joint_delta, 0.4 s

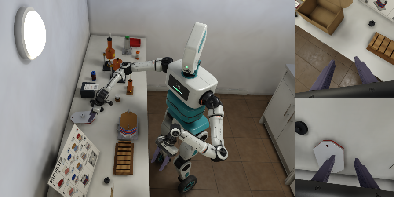R joints 73 41 -82 73 56 -75 71, 636 -350 83, 33 -23 -92, 58 81 0, 60. L joints 50 52 -37 116 56 -102 50, 509 301 205, 41 5 -91, 13 -99 0, 60. Torso joints 400. Base. Camera 1137 945 1553, -46 -58 -68, -82 56 7

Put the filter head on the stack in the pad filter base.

R489555522461529548382500 B500500500
